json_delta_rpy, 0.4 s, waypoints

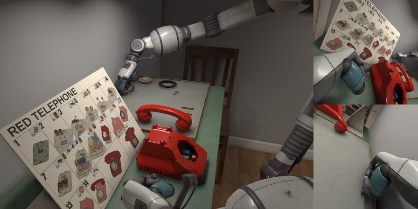R 687 -587 12, 4 3 -100, 79 61 5, 0, tips 24 43 133, 28 70 135, 9 54 82. L 774 87 47, -52 -74 -41, -84 54 8, 0, tips 29 -53 100, 26 -59 153, 8 -54 93. Base. Camera 924 523 503, -31 -84 -44, -94 34 1

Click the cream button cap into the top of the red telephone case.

{"right": {"position": {"x": 0.1, "y": 0.0, "z": 4.9}, "rotation": {"roll": 0.1, "pitch": -0.3, "yaw": -0.3}, "thumb": {"thumb_x": 0.3, "thumb_y": 2.8, "thumb_z": -1.2}, "index": {"index_x": 0.6, "index_y": -2.8, "index_z": -1.1}, "middle": {"middle_x": 0.0, "middle_y": 1.1, "middle_z": -1.0}}, "left": {"position": {"x": -0.6, "y": -0.2, "z": 0.2}, "rotation": {"roll": 0.0, "pitch": -0.4, "yaw": 0.4}, "thumb": {"thumb_x": 0.1, "thumb_y": -1.6, "thumb_z": -0.1}, "index": {"index_x": -0.6, "index_y": -1.9, "index_z": 0.9}, "middle": {"middle_x": 0.0, "middle_y": 0.0, "middle_z": -0.1}}, "base": {"forward": 0.0, "left": 0.2, "turn_left": 0.0}}
